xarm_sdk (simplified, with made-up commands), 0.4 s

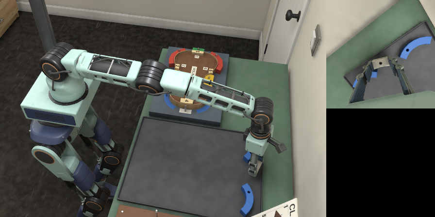R 764 -109 60, 13 -2 -99, -34 -94 -3, 53. Base. Camera 578 -859 1150, -14 65 -75, 98 20 0
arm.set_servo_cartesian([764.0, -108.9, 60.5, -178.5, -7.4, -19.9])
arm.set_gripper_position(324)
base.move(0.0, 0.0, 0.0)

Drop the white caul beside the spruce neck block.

arm.set_servo_cartesian([715.1, -70.7, 118.1, -178.6, -7.5, -31.6])
arm.set_gripper_position(260)
base.move(-0.2, 0.0, 0.0)
